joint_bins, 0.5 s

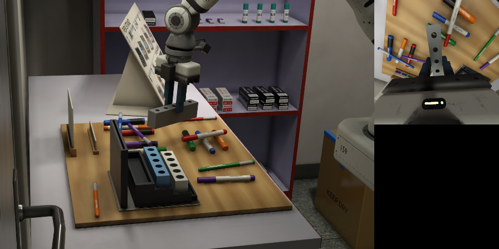R joints 37 37 103 2 37 -72, 499 -326 122, 5 -1 -100, -54 84 -4, 28. Torso joints 554. Base. Camera 865 1089 630, -26 -90 -36, -97 26 4

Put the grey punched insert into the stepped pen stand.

87 118 130 131 131 103 3 128 128 128 128
